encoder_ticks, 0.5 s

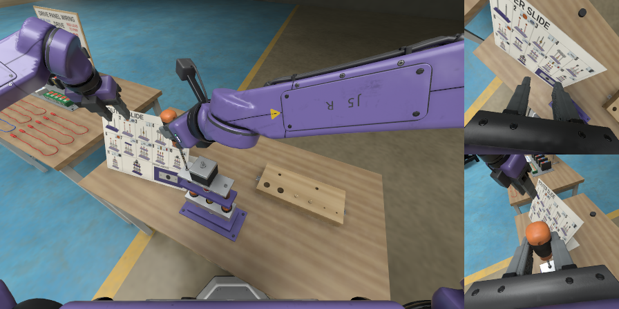R joints 156 15 59 117 86 20 61, 434 134 434, 52 67 -54, 79 -61 0, 33. L joints 134 62 64 100 65 104 12, 546 333 383, 34 6 -94, 17 -99 0, 38. Torso joints 750. Base. Head 0 50. Camera 128 1 702, 64 0 -77, 0 -100 0
3827,2216,2716,3382,3029,2271,2746,33,3576,2750,2780,3189,2785,3234,2187,38,750,0,0,2048,2047,2616

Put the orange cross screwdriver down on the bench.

3794,2248,2749,3366,3107,2308,2607,23,3575,2750,2780,3190,2785,3234,2188,38,750,0,0,2048,2047,2616
